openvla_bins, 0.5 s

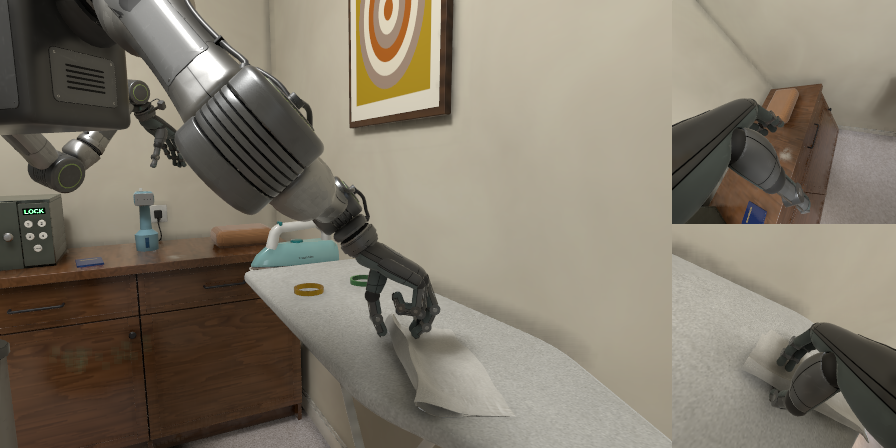R 110 181 784, 1 99 15, 100 -2 3, 40, tips 18 27 148, 28 84 149, 8 84 149, -11 48 79, -26 46 71. L -561 -204 1495, 1 99 15, -36 14 -92, 114, tips 18 13 147, 25 -124 148, 5 -124 149, -15 -125 145, -33 -123 122. Camera 1205, -1 -99 -15

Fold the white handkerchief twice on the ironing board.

128 129 128 128 128 128 79 128 130 128 128 126 127 128 125 128 128 128 128 128 128 128 128 128 128 128 128 128 255 128 128 128 128 128 128 128 128 128 128 128 128 128 128 128
